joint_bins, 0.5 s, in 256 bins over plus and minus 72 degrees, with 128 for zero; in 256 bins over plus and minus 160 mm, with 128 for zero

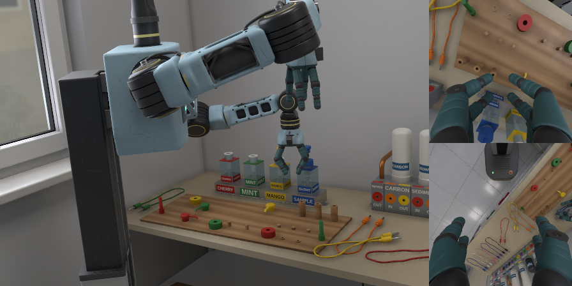R joints 109 21 -88 98 109 -97 -12, 411 -17 1257, 0 0 -100, 0 100 0, 112, tips 19 -66 131, 19 66 131, -19 66 131, -19 -66 131. L joints 17 42 -17 100 45 -103 4, 449 329 979, -1 0 -100, -96 27 0, 24, tips 19 21 131, 19 -20 131, -19 -20 131, -19 20 131. Torso joints 857. Base. Camera 112 -1282 1482, 6 97 -24, 99 -8 -8

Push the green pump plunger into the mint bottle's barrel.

128 128 128 128 128 128 128 255 128 128 128 128 128 128 128 128 128 128 128 128 141 101 105 104 109 138 139 57 128 128 128 128 128 128 128 128 128 128 128 128 128 128 128 128
